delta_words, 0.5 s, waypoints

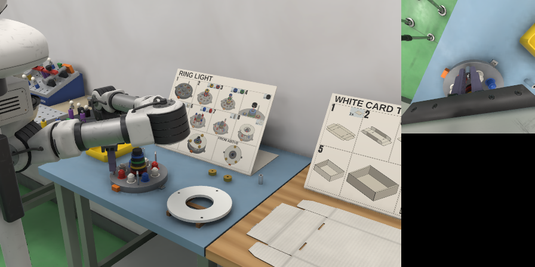R -286 614 1223, 0 100 0, -14 0 99, 13. Base. Camera 668, -1 38 92, 100 2 0

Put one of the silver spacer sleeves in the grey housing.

R down 5 tipaway 0 open 10 B500500500
